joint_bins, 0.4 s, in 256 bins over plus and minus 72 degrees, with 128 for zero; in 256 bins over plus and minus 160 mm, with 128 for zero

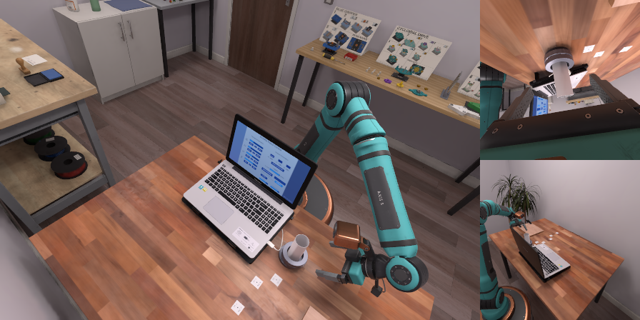R joints -35 8 106 -33 101 139, 568 211 131, -13 -73 -67, 99 -17 0, 110. Base. Camera 1045 27 916, -66 -23 -71, -42 90 11

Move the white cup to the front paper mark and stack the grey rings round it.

done
